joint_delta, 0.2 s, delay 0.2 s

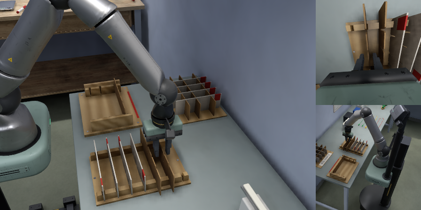R joints 11 32 -13 111 11 38 59, 487 -174 64, 0 0 -100, -100 0 0, 26. Torso joints 514. Base. Camera 274 -819 725, 24 78 -58, 96 -29 1

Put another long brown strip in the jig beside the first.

R500500500500500500500474
